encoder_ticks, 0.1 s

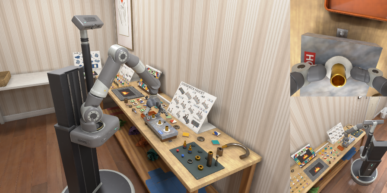R joints -49 25 15 113 -22 50 -1, 297 431 64, 0 0 -100, 56 83 1, 37, tips 0 -31 158, 30 111 168, 0 29 160, -30 111 167. Torso joints 622. Base. Camera 820 -846 822, -39 84 -39, 91 42 -1
1491,2331,2213,3336,1798,2612,2041,37,0,-31,158,30,111,168,0,29,160,-30,111,167,622,0,0,2048

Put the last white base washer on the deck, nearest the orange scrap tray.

1491,2331,2213,3337,1799,2610,2042,33,0,-30,158,30,111,167,0,28,160,-30,111,167,622,0,0,2048
